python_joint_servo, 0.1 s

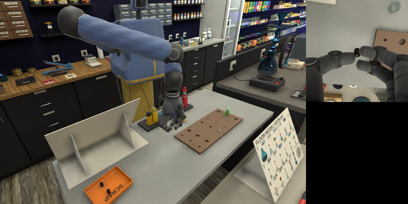R joints 112 30 -120 97 -70 17 49, 809 -179 122, -1 0 -100, -27 96 0, 4, tips 0 -15 159, 15 13 160, -15 10 160. Torso joints 688. Base. Camera 1379 -538 640, -80 37 -48, 44 89 -5
arm.servo_j([1.959, 0.526, -2.102, 1.695, -1.214, 0.295, 0.860])
arm.gripper.move(0.004)
arm.move_thumb(0.000, -0.015, 0.159)
arm.move_index(0.015, 0.013, 0.160)
arm.move_middle(-0.015, 0.010, 0.160)
torso.move(0.688)
base.move(0.000, 0.000, 0.000)

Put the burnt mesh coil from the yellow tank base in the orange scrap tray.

arm.servo_j([1.954, 0.551, -2.125, 1.640, -1.215, 0.298, 0.766])
arm.gripper.move(0.000)
arm.move_thumb(0.000, -0.013, 0.158)
arm.move_index(0.015, 0.011, 0.160)
arm.move_middle(-0.015, 0.009, 0.159)
